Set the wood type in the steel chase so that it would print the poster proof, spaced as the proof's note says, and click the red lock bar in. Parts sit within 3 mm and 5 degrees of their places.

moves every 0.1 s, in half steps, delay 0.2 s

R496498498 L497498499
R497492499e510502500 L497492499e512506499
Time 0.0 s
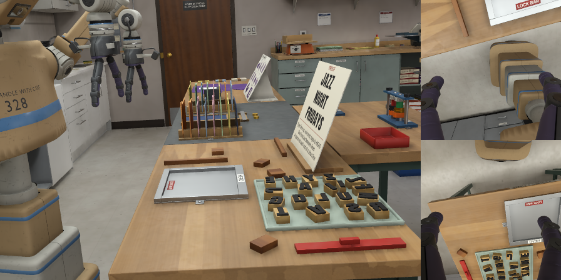C514 R435539526500600500522500598126t500426646i500574647e382467501 L438550609500600500478500402126t500575646i500426647e413470658

R497478499e519498499 L496476498e528510502
R496464498e523490499 L496462498e536506502
R496458498e520480501 L497458499e526490499
R496464498e509474503 L497464499e512476497
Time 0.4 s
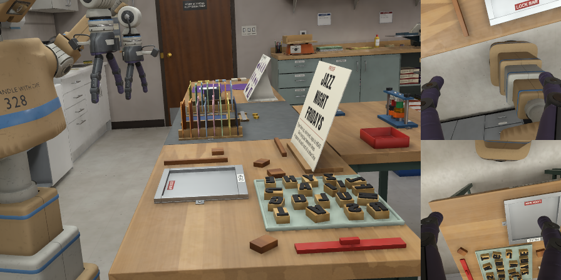C514 R435534526500600500522500598126t500426646i500574647e385466501 L438546609500600500478500403126t500575646i500426647e417471659

R494478499e503482505 L496476498e504482495
L496490498
hold
hold
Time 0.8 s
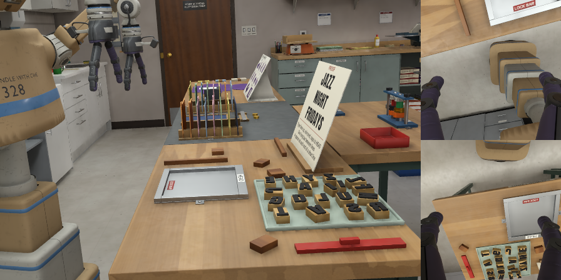C514 R434529526500600500522500598126t500426646i500574647e386462501 L438541609500600500478500402126t500575646i500426647e418468659

hold
hold
R501514487500510500500t500512500i500488500 L494518509500488500500t500488500i500512500e501506509
R507532471500522500500e511512473 L490544521500474500500e503512522
R514552457502532499500t500511500i500489500e511514459 L488570532500462500500t500489500i500511500e508526533
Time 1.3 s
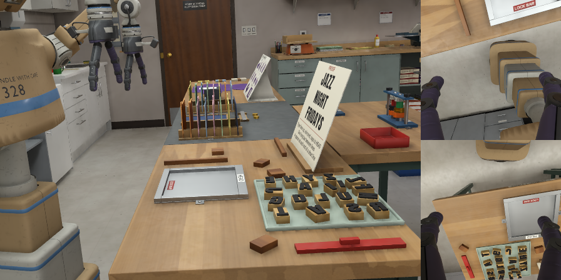C514 R435529526500600500522500598126t500426646i500574647e386462501 L438541609500600500478500402126t500575646i500426647e418468659

R517568447502542499500t500507499i500490499e513522452 L486588539499452498500t500493499i500510499e516544538
R518580442502548499500t500506500i500489500e521538449 L484598540499448498500t500494500i500511500e522558539
R519586436499550498500t500506500i500489500 L483604543500448500500t500494500i500511500e523564533
R520592433499552498500t500506500i500488500 L484610545500448500500t500494500i500512500
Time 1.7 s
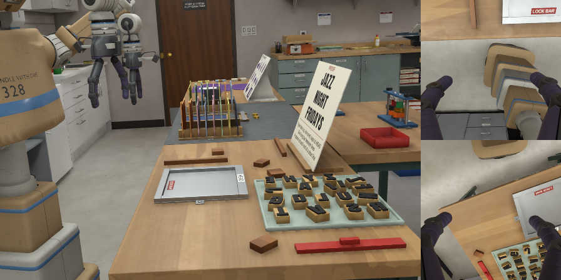C514 R439543516499600500548500588101t500440646i500558647e389467490 L436558617500600500510500400102t500560646i500442647e421477668

R521596435502552499500t500507500i500489500 L485610542499448498500t500493500i500512500
R522600436502552499500t500507500i500489500 L487588533501460497500t500493500i500512500
R521602435499552498500t500508500i500495500 L490562524502472499500t500492500i500510500
R520606433499552498500t500508500i500495500 L493530512500486500500t500492500i500505500
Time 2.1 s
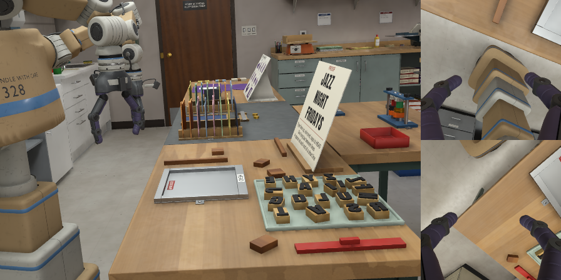C514 R443561505499600501574500567083t500447646i500546647e394478482 L434580625500600500542500409083t500553646i500454647e424488674

R521608435499550498500t500508500i500496500 L497508502t500492500i500504500
R518600442499546498500t500508500 Lt500492500
R517592447499542498500t500502500i500490499 L497496499502500499500t500497500
R513570459501532497500t500516497i500472493 L497496499t500492499i500517497
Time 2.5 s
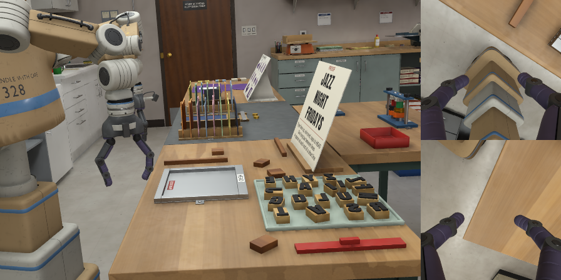C514 R449587489499600500596501530065t500457646i500539647e400499475 L432589629500600500554500416064t500543646i500463647e425495676

R508546473501520497500t500507499i500491498 Lt500497500i500501500
R503522486499510498500t500501500i500508501 Lt500486498i500517496
R499504498499504498500t500493501 Lt500500501i500492501
Lt500502500
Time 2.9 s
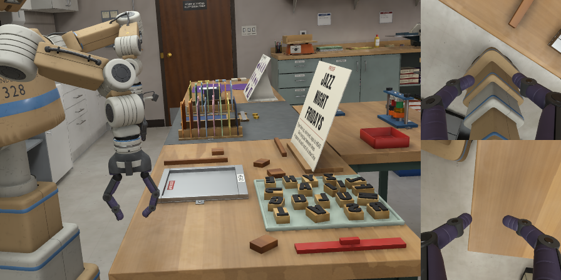C514 R452601481499600501600500508036t500469645i500522644e402509476 L432588629500600501554500416049t500536646i500471646e425494675

hold
hold
hold
R494494499 L496496498
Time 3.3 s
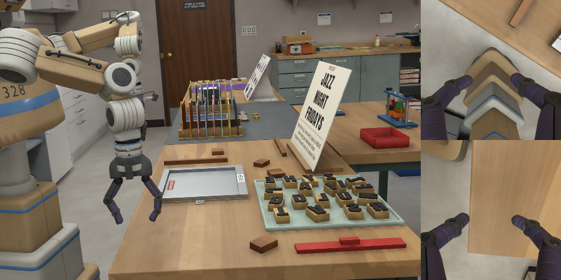C514 R453602481500600500600500507058t500462646i500537647e402509476 L432588629500600501554500416055t500536646i500465647e425494675

R493494500 L496494498
hold
hold
hold
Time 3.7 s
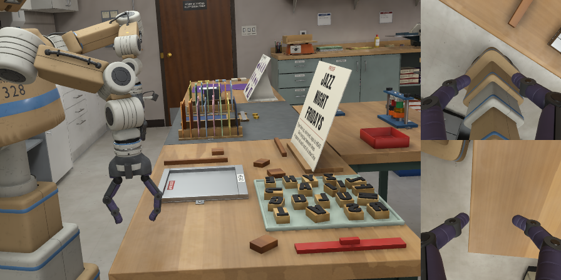C514 R452601481500600500600500508059t500462646i500537647e401509475 L432588628500600501554500416056t500537646i500464647e425494675

B500500501
B501499506
B503497512
B504495519
B506493526
B507492533
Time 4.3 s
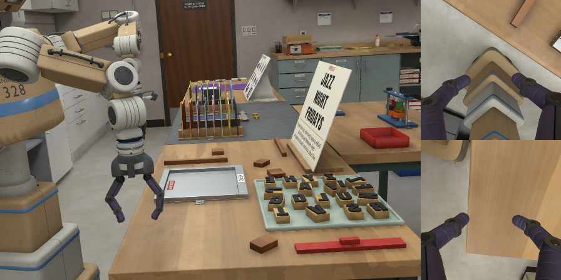C514 R454601483500600500600500509059t500462646i500537647e404509476 L432588629500600500555500417056t500537646i500464647e424494676

B508491539
B510489545
B512488551
B513487557
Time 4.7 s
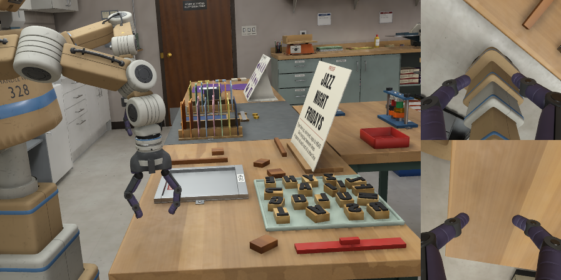C514 R466601491500600500598500521059t500462646i500537647e419509479 L427588634500600501564500423056t500537646i500464647e412494680

B514486562
B515484567
R496496498 B515484569
B516483574
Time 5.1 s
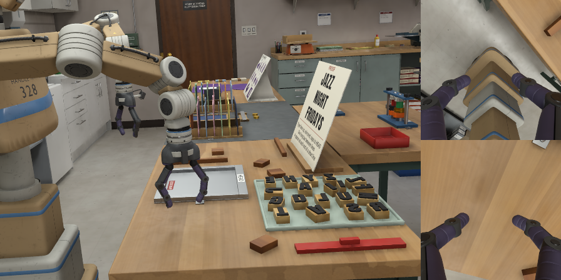C514 R483601507500600500593500537059t500462646i500537647e439509488 L420588641500600501577500436056t500537646i500464647e396494684

B517482577
B519481581
B519481583
B519481583
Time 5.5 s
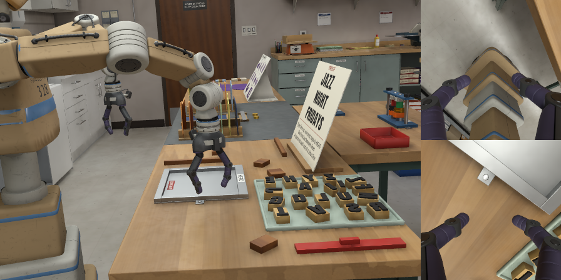C514 R500601532500600500582500557059t500462646i500537647e462509503 L407588648500600501589500455056t500537646i500464647e375494684

B519481585
B519481584
B520480586
B519480584
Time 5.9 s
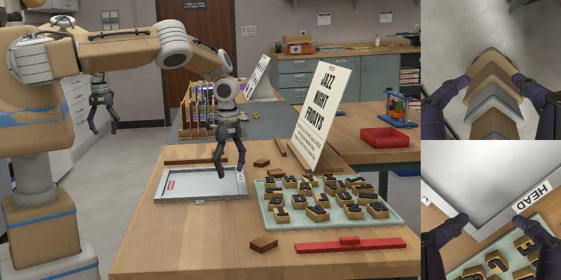C514 R511601558500600500567500574059t500462646i500537647e477509519 L395588652500600501597500475056t500537646i500464647e358494681

B519481582
B518482581
B518482578
B517482576
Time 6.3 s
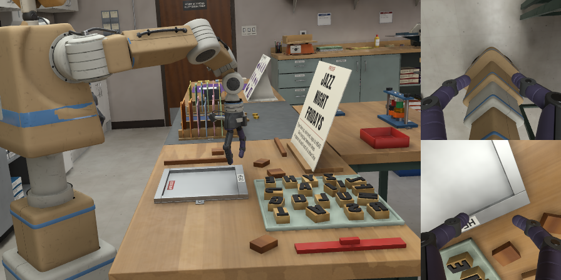C514 R515601595500600500544500590059t500462646i500537647e496509552 L378588653500600501600500504056t500537646i500464647e332494669

B516483572
B515485566
B515485564
B513486559
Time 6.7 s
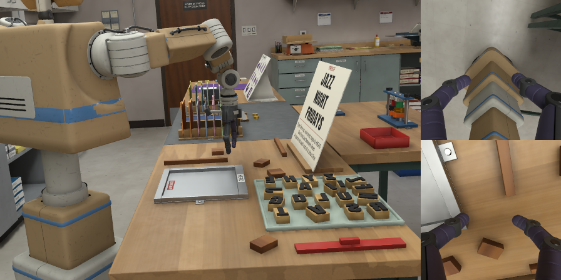C514 R512601624500600500523500597059t500462646i500537647e502508577 L365588650500600501597500526056t500537646i500464647e317494655

B511488552
B510489546
B509490541
B508492534
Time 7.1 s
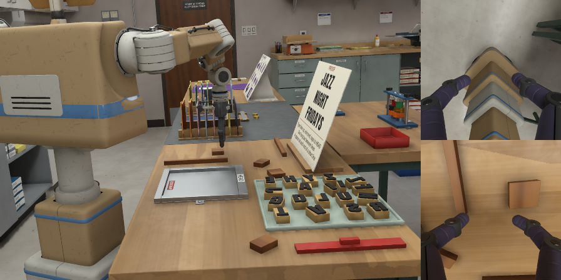C514 R504601646500600500506500600059t500462646i500537647e503508596 L356588646500600500591500542056t500537646i500464647e308494644

B506494527
B504495521
B503496515
B502498507
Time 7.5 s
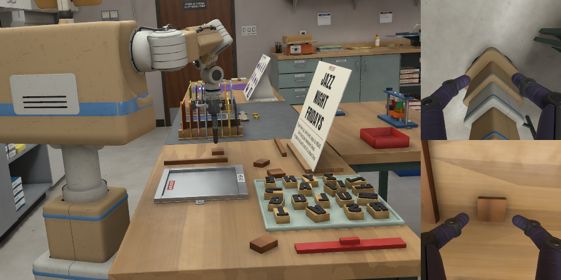C514 R499601657500600500496500600059t500462646i500537647e503508607 L351588643499600500586500551056t500537646i500464647e304494637

hold
hold
hold
R514522481500502500500
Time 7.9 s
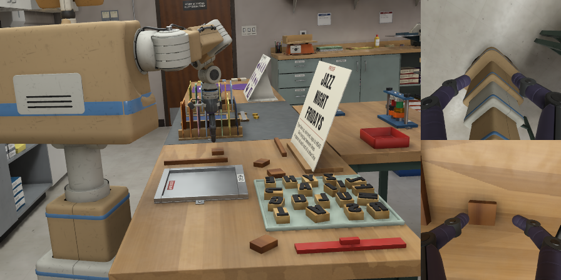C514 R497601660500600500494500600059t500462646i500537647e503508609 L350588642499600500585500552056t500537646i500464647e303494636

R526542470500506500500
R522538475
R508522490
R501524494
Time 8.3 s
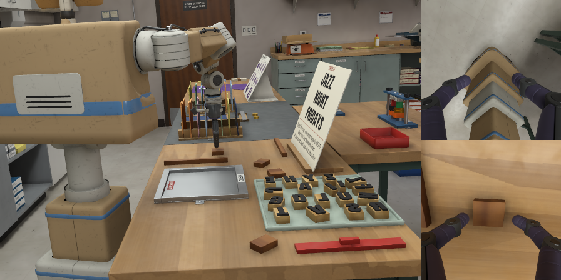C514 R501607656500600500497500600059t500462646i500537647e507512607 L350588642499600500585500552056t500537646i500464647e303494636

R498528497
R499518496
R501504497
hold
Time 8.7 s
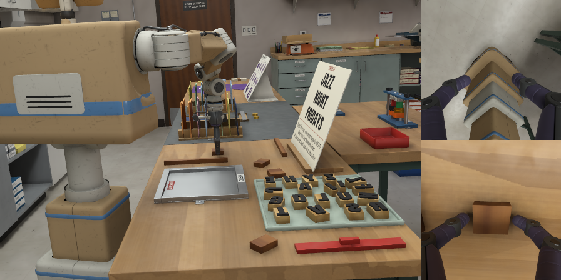C514 R501613656500600500497500600059t500462646i500537647e506516607 L350588642499600500585500552056t500537646i500464647e303494636

hold
Rt500506500i500494500
Rt500501500i500498500
Rt500505500i500492499
Rt500505500i500495500
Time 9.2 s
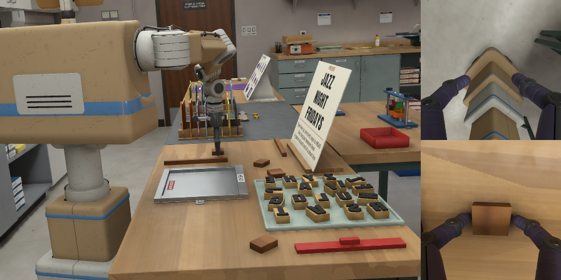C514 R501613656500600500497500600053t500465646i500535647e506516607 L350588642499600500585500552056t500537646i500464647e303494636

Rt500505500i500495500
Rt500501500i500499500
Rt500504499i500492498
Rt500508498i500486496
R499494496t500511498i500483496
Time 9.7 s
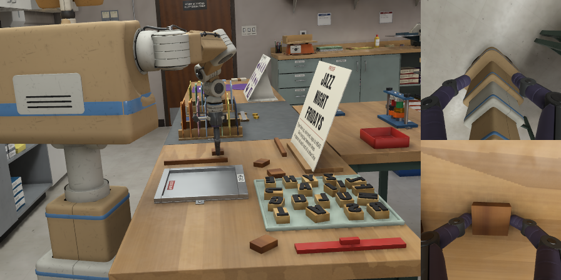C514 R501613656500600500497500600048t500467646i500532647e506516607 L350588642499600500585500552056t500537646i500464647e303494636

R499474496
R500452493500498500500t500512497i500483496
R501448473500482500500
R502458446500464500500
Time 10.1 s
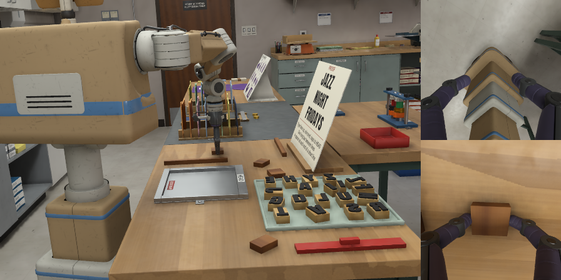C514 R501610656500600500497500600046t500468646i500530646e507512606 L350588642499600500585500552056t500537646i500464647e303494636

R503470416500444500500e559454455
R503478394500428500500
R501484374498416501500
R501488371497412499500e565492432
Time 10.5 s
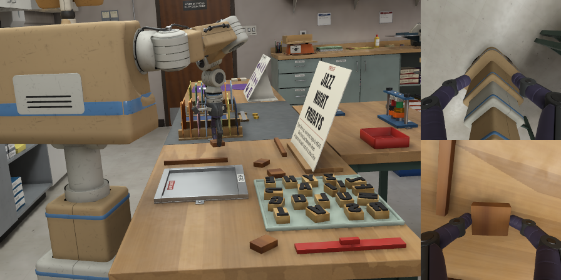C514 R502602643501600501465499594045t500468646i500530646e521502596 L350588642499600500585500552056t500537646i500464647e303494636

R503496367497408499500e563506425
R503504370498408501500e554516427
R501510378496416501500e546522432
R499510392497424499500e534524443
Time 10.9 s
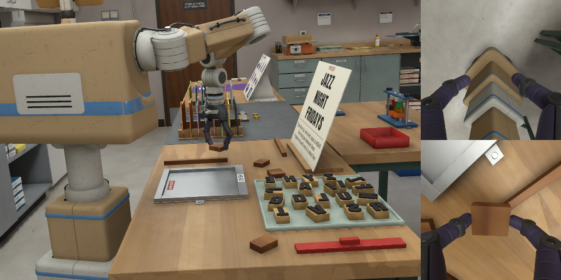C514 R502600615500600501415500553045t500468646i500530646e536502580 L350588642499600500585500552056t500537646i500464647e303494636

R499510421497444499500e524526457
R500508447498462501500
R500506471498482501500
hold
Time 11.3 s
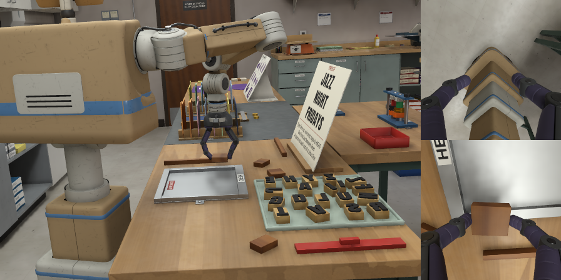C514 R503603595500600500400500506045t500468646i500530646e542507569 L350588642499600500585500552056t500537646i500464647e304494636

R501496497499500498500
hold
R499498498
R499502498
